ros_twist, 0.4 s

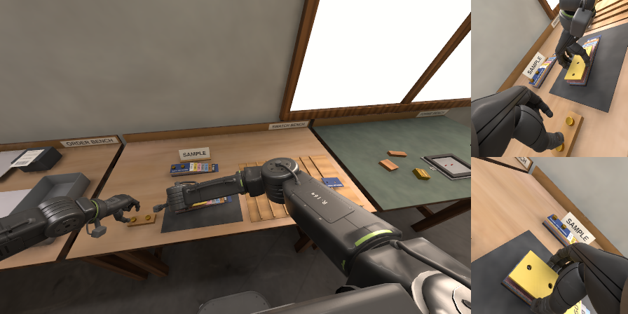R 497 127 40, -1 1 -100, 100 7 -1, 52, tips 12 6 104, 18 71 105, 3 71 105, -10 71 102, -24 68 91. L 442 299 95, 0 -1 -100, -86 50 0, 17, tips 13 -19 104, 13 -60 105, 5 -37 63, -8 -34 56, -18 -33 51. Base. Camera 134 -12 625, 70 -13 -71, -17 -98 0

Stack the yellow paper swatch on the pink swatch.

right_twist: {linear: {x: -0.001, y: 0.000, z: -0.010}, angular: {x: 0.00, y: 0.00, z: 0.00}}
right_gripper: {position: 0.037}
right_thumb: {thumb_x: 0.000, thumb_y: 0.000, thumb_z: 0.000}
right_index: {index_x: 0.000, index_y: 0.000, index_z: 0.000}
right_middle: {middle_x: 0.000, middle_y: 0.000, middle_z: 0.000}
right_ring: {ring_x: 0.000, ring_y: 0.000, ring_z: 0.000}
right_little: {little_x: 0.000, little_y: 0.000, little_z: 0.000}
left_twist: {linear: {x: 0.000, y: 0.000, z: 0.000}, angular: {x: 0.00, y: 0.00, z: 0.00}}
left_gripper: {position: 0.017}
left_thumb: {thumb_x: 0.000, thumb_y: 0.000, thumb_z: 0.000}
left_index: {index_x: 0.000, index_y: 0.000, index_z: 0.000}
left_middle: {middle_x: 0.000, middle_y: 0.000, middle_z: 0.000}
left_ring: {ring_x: 0.000, ring_y: 0.000, ring_z: 0.000}
left_little: {little_x: 0.000, little_y: 0.000, little_z: 0.000}
cmd_vel: {linear: {x: 0.000, y: 0.000}, angular: {z: 0.000}}
